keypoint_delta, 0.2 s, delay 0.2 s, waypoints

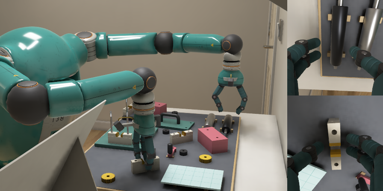R -5 443 892, 1 100 1, -31 0 95, 35, tips 0 -27 145, 12 26 147, -12 26 147. L 306 397 1213, 1 100 0, -96 1 28, 46, tips 0 32 145, 12 -31 147, -12 -31 147. Base. Camera 1285, -1 27 96, 100 2 0

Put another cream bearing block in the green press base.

R500499500498500508503500491t500503500i500496500m500496500 L500500500495499501504499498t500500500i500501500m500501500 B500500500
